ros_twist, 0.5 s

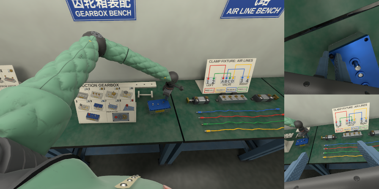R 421 -583 1372, 77 40 -50, 46 -89 1, 110. L 770 -7 888, 0 0 -100, -97 26 0, 15. Base. Head 16 47. Camera 138 16 1584, 65 19 -74, 28 -96 -1

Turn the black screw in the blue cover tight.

right_twist: {linear: {x: 0.000, y: 0.000, z: 0.000}, angular: {x: 0.00, y: 0.00, z: 0.00}}
right_gripper: {position: 0.110}
left_twist: {linear: {x: 0.001, y: -0.001, z: 0.001}, angular: {x: 0.01, y: -0.01, z: 2.03}}
left_gripper: {position: 0.015}
cmd_vel: {linear: {x: 0.000, y: 0.000}, angular: {z: 0.000}}
head: {pan: 0.00, tilt: 0.00}
